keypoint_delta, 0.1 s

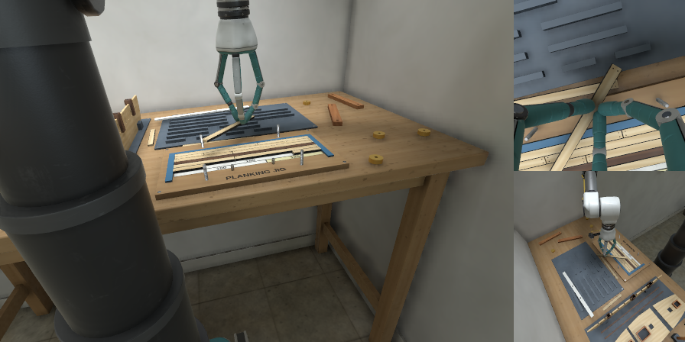R -43 187 590, -1 100 10, 85 5 -52, 2, tips 0 -13 198, 4 3 199, -5 3 199. Base. Camera 1070, -3 49 87, 100 6 0

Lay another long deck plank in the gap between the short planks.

R523500439512500508503501486t500511496i485490493m516491492 B500500500
